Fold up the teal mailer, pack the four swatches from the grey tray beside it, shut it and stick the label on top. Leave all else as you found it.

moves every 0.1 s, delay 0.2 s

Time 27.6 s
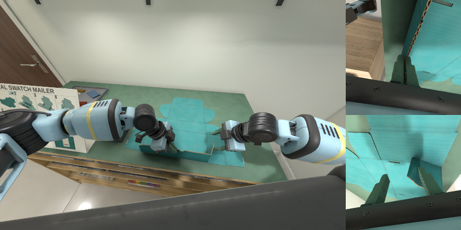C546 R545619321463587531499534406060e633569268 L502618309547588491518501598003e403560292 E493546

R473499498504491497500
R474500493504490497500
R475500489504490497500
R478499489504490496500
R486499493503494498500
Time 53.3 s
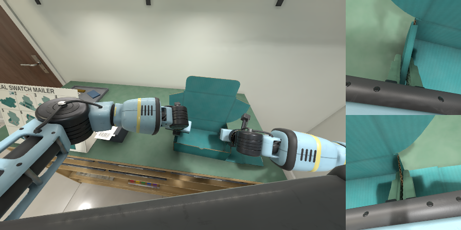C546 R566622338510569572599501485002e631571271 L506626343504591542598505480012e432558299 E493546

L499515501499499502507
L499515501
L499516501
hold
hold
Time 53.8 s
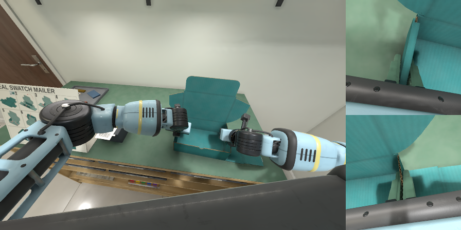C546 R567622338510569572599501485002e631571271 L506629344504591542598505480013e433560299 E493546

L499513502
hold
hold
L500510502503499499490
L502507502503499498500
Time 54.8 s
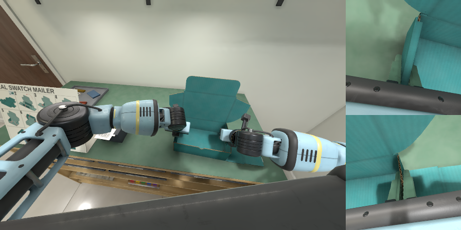C546 R567622337510569572599501485003e631570271 L507630343508592539598500480010e431561299 E493546

R486495492501504505500
R480495491501503507500
R480497493502503508500 L500503500501499500500
R479498497502502509500e493506508
R478498502502500510500e493504508
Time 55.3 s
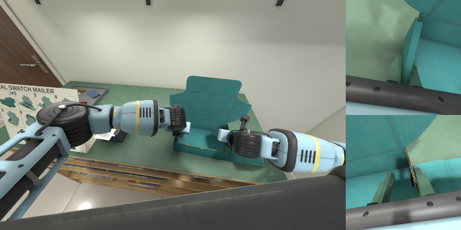C546 R562620335509569571598506482045e630572272 L507629343509591541598500480009e431560299 E493546

R479498508501500509500
R482499514501500508500
R487500518502500508500
R492500519502500507500
R496500513501500504500
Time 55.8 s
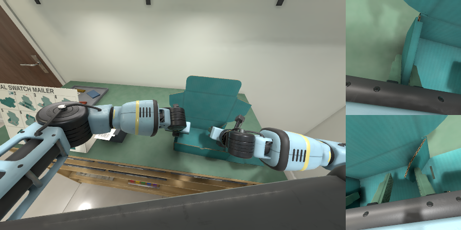C546 R550618337498568574595524480045e626575277 L507629343508591541598500480009e431560299 E493546

hold
hold
hold
hold
hold
R501502500
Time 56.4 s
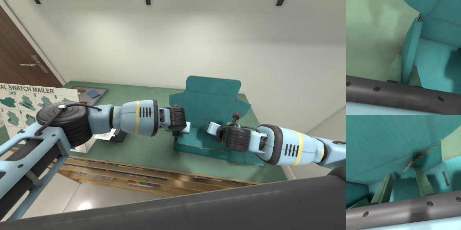C546 R548618342494566575593531481045e624576278 L507629343508591540598500480009e431560299 E493546

hold
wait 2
R500485499495500502460
R502470495489499503460
R513468489487498505464
R527478484486497506500
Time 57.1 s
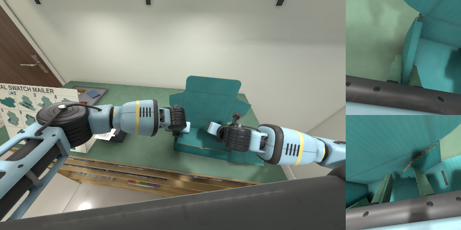C546 R548616342493568573593531480036e625574278 L507629343508591540598500480009e431560299 E493546

R539489480487495507500
R546496478488495509500
R549500477489495509500
R549500478489496509500
R549500481491499511500
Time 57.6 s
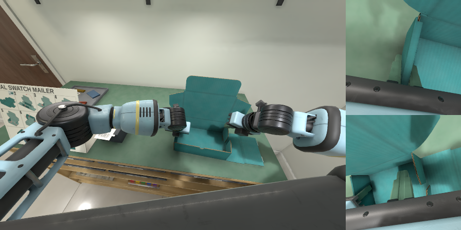C546 R563606332480582554591537478000e639557261 L507629343508591540598500480009e431560299 E493546

R550500483493503512500
R551500485494507513500e503476457
R552501487495511514500e500482462
R551501488496512514500 L501503500501500496500
R548504488497511514500 L500503500500500492500
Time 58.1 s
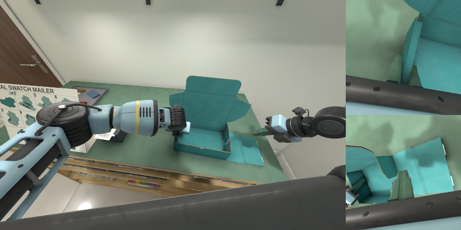C546 R590606322463583542581551470000e645541233 L507629343508591540598500480009e431560299 E493546

R535514492498508514500 L500503500500499490500
R520524495499505513500 L500503500500500490500
R509518498500503508500 L500503500499500490500e485505497
R503506500500501503500 L500503500499500490500
L500502500500500490500
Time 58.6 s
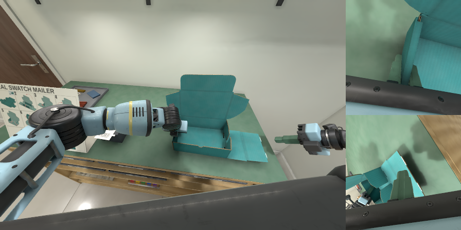C546 R611612317450573546558568455000e644539223 L506629343519590538597488480009e425562298 E493546

L500502500500499490500
hold
L501502499501500497500
hold
hold
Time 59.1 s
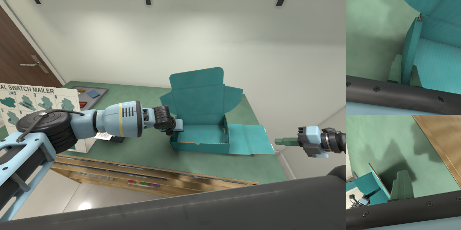C546 R612613317448572546556569455000e645540223 L506629343532588536595473482009e418565296 E493546

hold
hold
R499500500
hold
hold
R500500500
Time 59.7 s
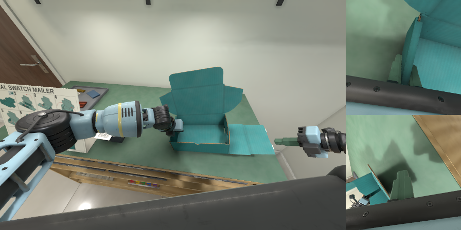C546 R612613317448572546556569455000e644540223 L506629343532588536594473481009e418565296 E493546

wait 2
R486501503502497498500
R472503507505494496500
R466504508506492495500
R469503507505493496500 L501503500501500500500
R479501505503495497500 L502503500502500504500
R491500503 L502503500504500509500
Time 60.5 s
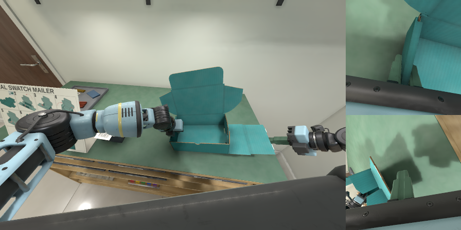C546 R604614319448572547561569461000e645541226 L506629343532588536594473481009e418565296 E493546

R497500501 L503503500504500512500
R498499501501499500500 L503503500504500512500
R498499501 L502503500505500512500
R497498501500499500513 L502502500505500511500
R491492502501498499500 L501503500504500507500
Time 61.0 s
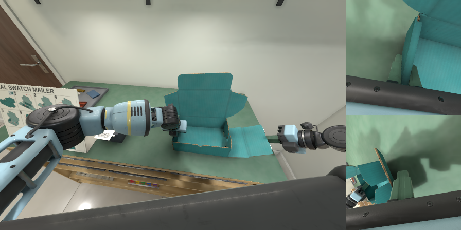C546 R596614321448572546566568469000e645541229 L506629343518591538597489480009e426562298 E493546

R484485504503497497528 L501503500
R480484505504496497500
R478487506504495497523
R476492506504494497500
R474496507504494497522
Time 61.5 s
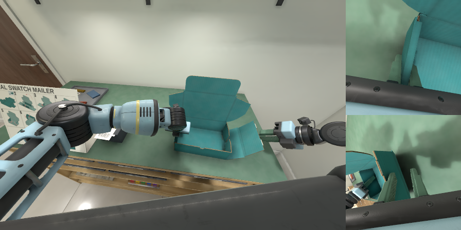C546 R590609322448572547570567475029e645541230 L507629343508591540598500481009e431560299 E493546

R474501507502496499500
R474505506501498501511
R475506505501500502500
R475507505
R475508505500500501500
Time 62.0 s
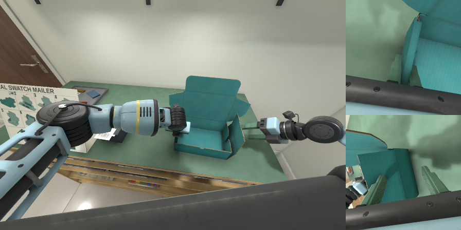C546 R577608325447571546574566484075e645545238 L507629343508591540598500481009e431560299 E493546

R475508506
R479507505500500499500
R482506504499500497500
R486506502499499495500
R489506502499499494495
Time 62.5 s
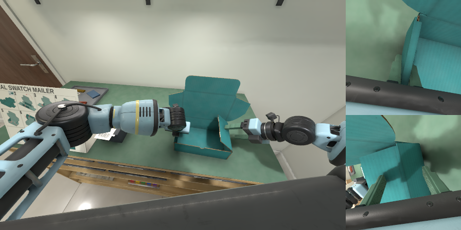C546 R564611328446570547573567484074e643551248 L507629343508591540598499481009e431560299 E493546

R493506502498500491500
R497506501497500487496
R499505501496500485500
R500506500496500485495
R500507500497500486500
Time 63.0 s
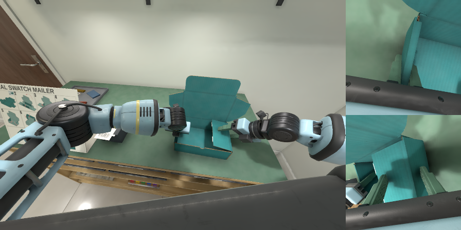C546 R559614329457578545582555483066e641556256 L507629343508591540598500481009e431560299 E493546

R501507500497500486495e490505521
R501508500497500486500
R502509500497500486494
R502511499497500486500
R503513499496500486490
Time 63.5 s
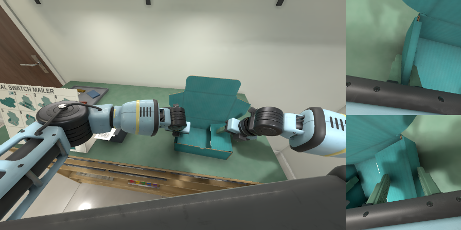C546 R560617329477589540592533480056e636560267 L507629343508591540598500480009e431560299 E493546

R504516499496500486489
R504518498497499488490
R505518499498499491494
R504518499498500495490
R504510499499500497500
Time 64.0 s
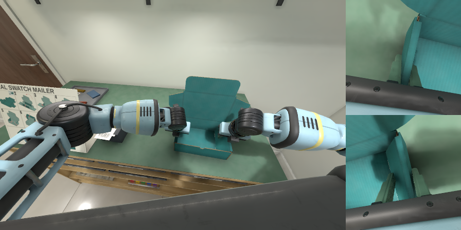C546 R562624329503594535598505479032e629564277 L507630343508592539598500481009e431560299 E493546

R504502499500500499478
R506499499
R506499499499500499490
R505499499499500499491
R505498499500501499492
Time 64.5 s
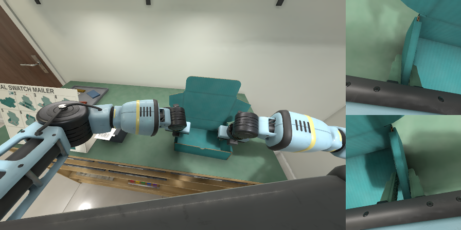C546 R563627328506594534598501479019e629566277 L507629343508591540598500480009e431560299 E493546

R505498500500501498492
R502499500500500499494
R502500501499500499494
R501500501499500499495
R501500500500501500500
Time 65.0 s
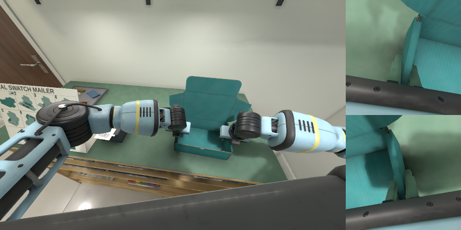C546 R565627328507594534598501479009e630565276 L507629343509591540598499480009e431560299 E493546

R501500500500501500500
hold
R501499501500500499507
R502498503502500497500
R504498506504501495500
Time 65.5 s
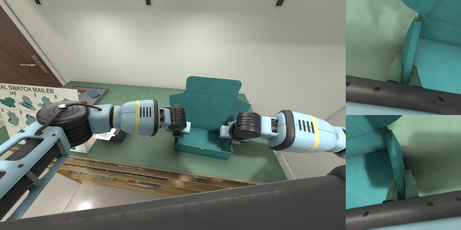C546 R565627328507594534598500479009e629565276 L507629343509591540598499480009e431560299 E493546

R505498508505501494500
R506498508505501493507
R506501506
R505506504502501496507
R504509502
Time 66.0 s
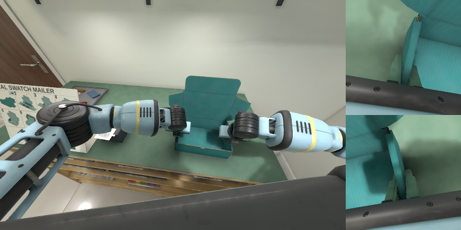C546 R566626330512592538598496480011e628565277 L507629343509591541598499482009e431560299 E493546

R504510501501502498507
R504512501
R504513500500501498507
R504515500
R504516500
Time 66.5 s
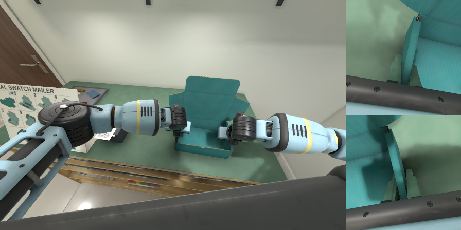C546 R566628331513590541598495480013e628567277 L507630343508592539598499482009e432560299 E493546

R504515500
L501501501504502500500
hold
hold
R503510501503502499490
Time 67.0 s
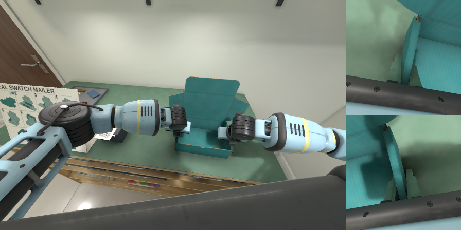C546 R566630331512592538598495480013e628567278 L507630343507592539598499482009e432560299 E493546

R502506501503502501500
R501502502504501502500
R501499503504501500495 L500501502
R500499508503502499495 L499501508503503500500
R499499515503502499495 L498502516
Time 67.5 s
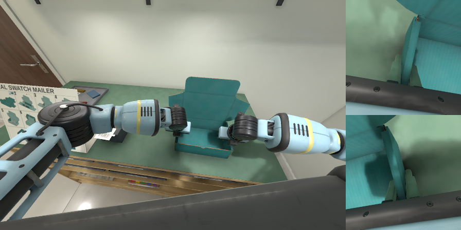C546 R565629330508592539598500480010e629566276 L507629343507592540598500482009e432560299 E493546

R497500521502503499500 L497503525501504500500
R495501526501504499500 L496503531501505500500
R495501529501505499500 L495503534501505500500
R495501528501505499500 L496503533501505500500
R497501523 L497503527
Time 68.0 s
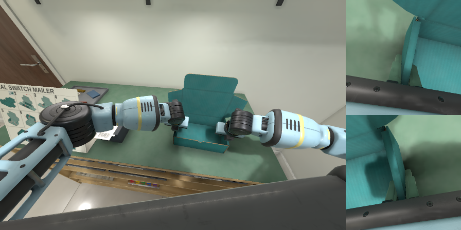C546 R564629338509591540597501476010e625568280 L506629353510591541598500478009e433561299 E493546

R498500517502503499500 L498503519502503500500
R499500509e494499507 L499503510
hold
R501501501501502499500 L500503501
hold
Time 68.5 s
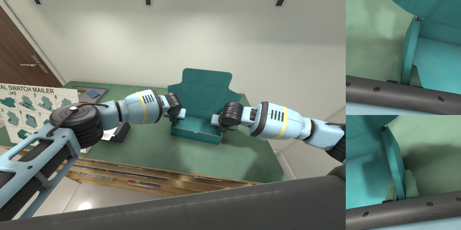C546 R561629348511591540596501472010e620569286 L504629365511591540596500474009e437562299 E493546

L500501500500500500500
hold
hold
hold
L500500500
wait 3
R501502500500502499521 L500500500500500500521
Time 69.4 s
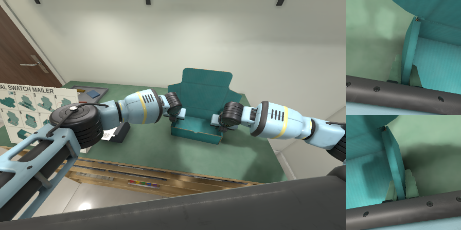C546 R562629348511591540596501472010e620568286 L505629365512591541596500474009e437562298 E493546

hold
hold
R499502500
hold
R498491497 L499491497500501500500
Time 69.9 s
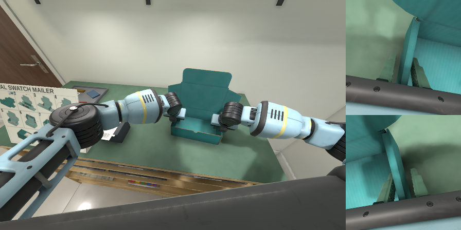C546 R562629348512591540596500471031e620568286 L504628365512591541596500474030e437562299 E493546

R497475493 L498477492
R496462490501500500500 L497465490
R496459488 L497461488
R497460488 L497461488
R497461490499500500510 L497461489
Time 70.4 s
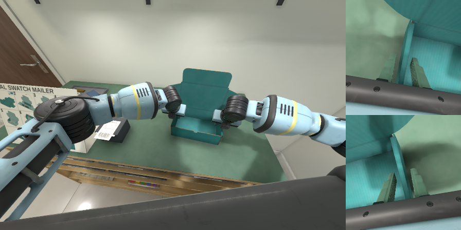C546 R561617345512591541596500471031e621565286 L504617362512590541596500473030e433557299 E493546

R506463490500502501500 L486469486e479478498
R520466488500504503500 L470480481
R530468486500506504500 L456488476
R532467486500507504500 L450490473
R533467486500507504500 L449489473
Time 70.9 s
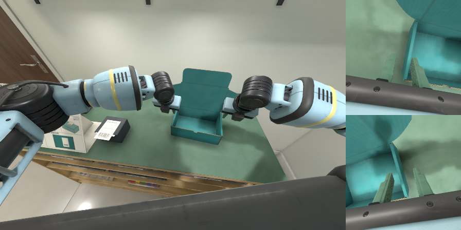C546 R566597338511591540594503467041e626557283 L494601353512590541596500473030e421546298 E493546

R533467486500507504500 L449489473
R533468487500507504500 L450490473
R531469487500506504500 L449490472e452492468
R522477491500504503500 L449489473e454491464
R510490496 L449489473
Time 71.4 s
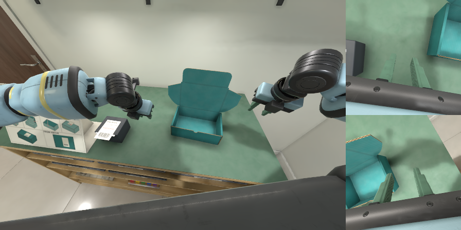C546 R584579331509591540589510455041e637549266 L467595339512590541596500473030e392542287 E493546

L448490473
L448490473
L451489474
L455489475
L468493483
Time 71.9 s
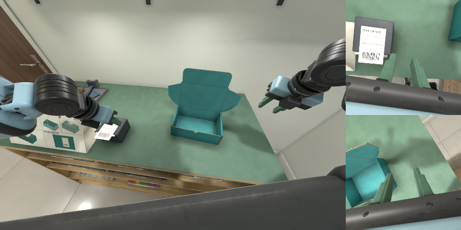C546 R588575329508591539587512453041e640547260 L442589325512590541596500473030e368540264 E493546

L486498493
hold
hold
hold
B501501501
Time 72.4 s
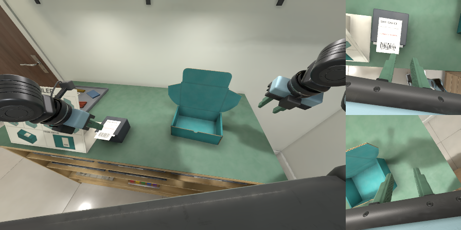C546 R588575329509591539587512453041e640547260 L428586318512590541596500472030e360541249 E493546

B502505502
B504510504
B506515506
B508519509
B509523510
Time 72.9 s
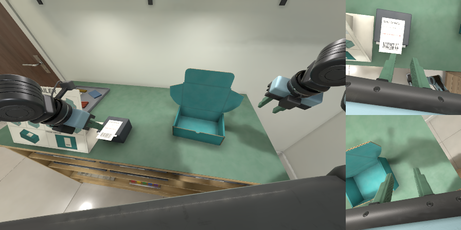C546 R587575329508591540587512453041e640547260 L428586318511590541596500473030e360541250 E493546

B510527512
B512530513
B513533514
B514535515
L499500500 B515536516
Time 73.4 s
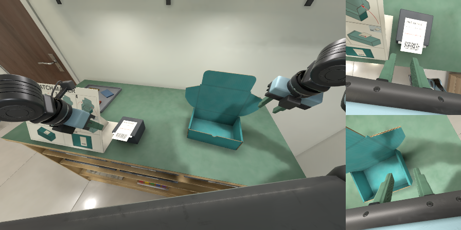C546 R587575329509591540587512453041e641547259 L428586318511590541596500473030e362541250 E493546

B515537517
B515537517
B514537516
B514536515
B513534515
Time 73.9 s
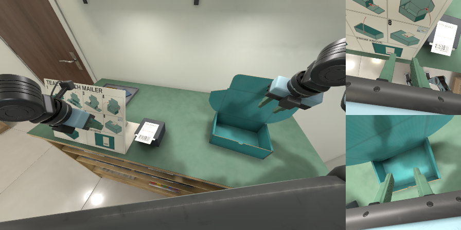C546 R588575329509591539587512453041e642547259 L428586318512590541596500473030e362541249 E493546

B513531514
B512529513
B510526511
B508521510
B507517508
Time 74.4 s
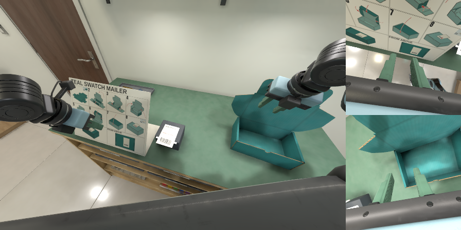C546 R588575329509591539587512453041e641547259 L428586318512590541596500473030e362541249 E493546

B505512505
B503508503
hold
B502503502
B505507503
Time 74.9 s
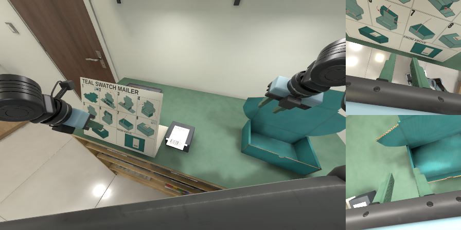C546 R588575329509591539587512453041e640547260 L428586318512590541596500473030e360541249 E493546

B509512506
B512518509
B514523511
B517527512
B519530514
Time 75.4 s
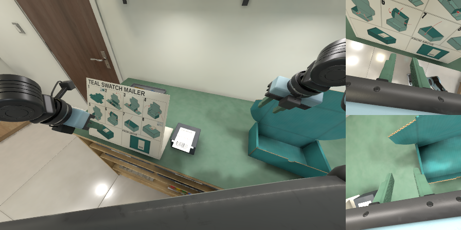C546 R587575329508591539587512453041e639547260 L428586318511590541596500473030e360541249 E493546

B521532516
B523534517
B524536518
B524537518
B523537518
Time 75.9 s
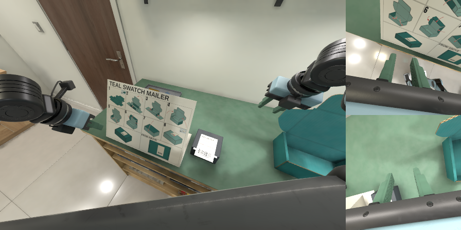C546 R588575329509591539587512453041e642547258 L428586318512590541596500473030e362541249 E493546

B523537517
B522535517
B521533516
B519530515
B517526513
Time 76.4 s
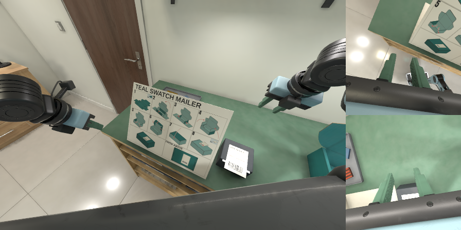C546 R588575329509591539587512453041e642547258 L428586318512590541596500473030e362541249 E493546

B515522511
B512517508
B509513506
B505508504
hold
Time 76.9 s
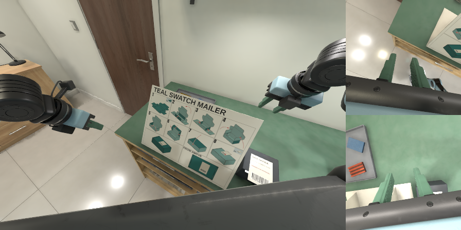C546 R588575329509592539587512453041e641547259 L428586318512590541596500473030e361541249 E493546

hold
hold
hold
hold
hold
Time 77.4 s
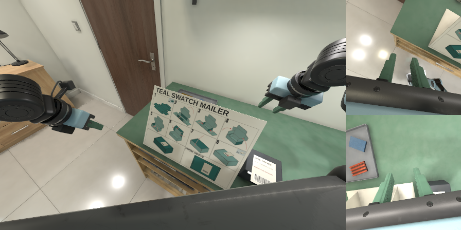C546 R587575329509591540587512453041e639547261 L428586318512590541596500473030e360541249 E493546

hold
hold
E498500
E482499
E455497
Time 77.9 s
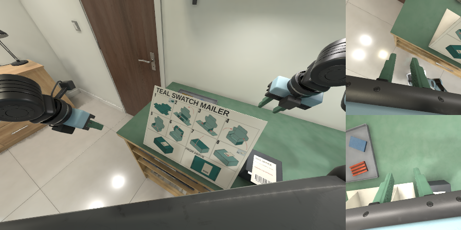C546 R588575329509591539587512453041e639547260 L428586318512590541596500473030e360541249 E493546

E421495
E390492
E367491
E355490
E356490
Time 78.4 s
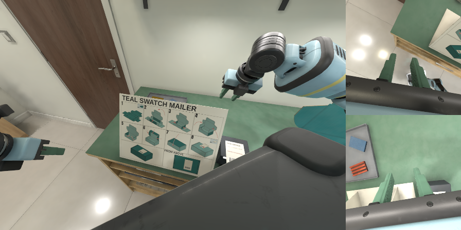C545 R548575353495591540598512486041e620548307 L402586288497590543600500507030e362541200 E473544

E368491
E393493
E426495
hold
hold
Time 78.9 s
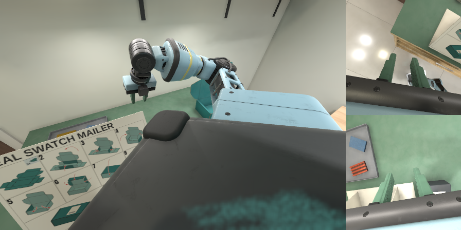C542 R455576355470591527584512553041e540549367 L386587211470590530571500570030e413542118 E432542

hold
hold
hold
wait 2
R483512498499500498500
R466524496499500496500
